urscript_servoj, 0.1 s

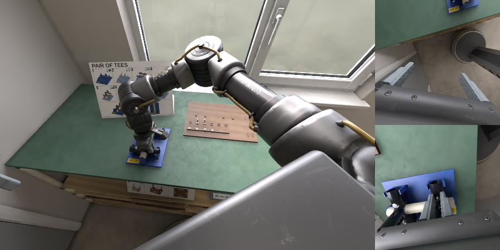R joints 92 2 -112 90 -69 2 117, 495 -31 77, 0 0 -100, -87 49 0, 15. L joints 136 42 -119 127 -73 29 -70, 421 290 334, 0 0 -100, -87 -50 0, 110. Torso joints 761. Base. Camera 119 -33 652, 57 -27 -77, -43 -90 0
servoj([1.6012, 0.0344, -1.9482, 1.5651, -1.1964, 0.0298, 2.0423]) # right
rq_move(221) # right
servoj([2.3791, 0.7375, -2.0719, 2.2151, -1.2820, 0.5030, -1.2157]) # left
rq_move(0) # left
set_torso([0.761])
set_base([0.000, 0.000, 0.0000])

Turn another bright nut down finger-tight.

servoj([1.6294, 0.0250, -2.0016, 1.5609, -1.1413, 0.0686, 1.6161]) # right
servoj([2.3778, 0.7372, -2.0715, 2.2148, -1.2823, 0.5024, -1.2156]) # left
set_base([0.000, 0.000, -0.0001])
